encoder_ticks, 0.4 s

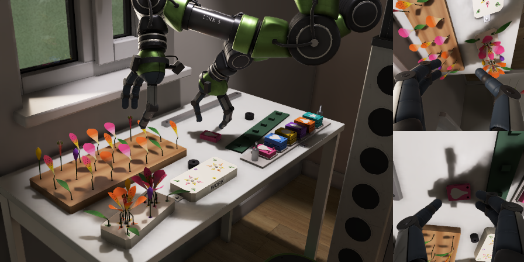R joints -46 -1 77 -29 -45 -132, 397 53 62, 0 0 -100, -97 -23 0, 63, tips 0 -41 146, 12 40 146, -12 40 146. L joints 30 -14 117 -32 -112 -56, 317 422 221, 24 14 -96, -92 35 -18, 64, tips 0 41 146, 12 -40 147, -12 -40 147. Torso joints 789. Base. Camera -373 1028 608, 59 -69 -43, -75 -66 4
1524,2041,2920,1712,1537,549,63,0,-41,146,12,40,146,-12,40,146,2394,1888,3383,1685,774,1415,64,0,41,146,12,-40,147,-12,-40,147,789,0,0,2048

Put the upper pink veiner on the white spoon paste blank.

1522,2057,2850,1682,1582,593,64,0,-41,146,12,39,147,-12,40,146,2394,1888,3382,1685,773,1415,64,0,41,146,12,-39,147,-12,-40,147,789,0,0,2048
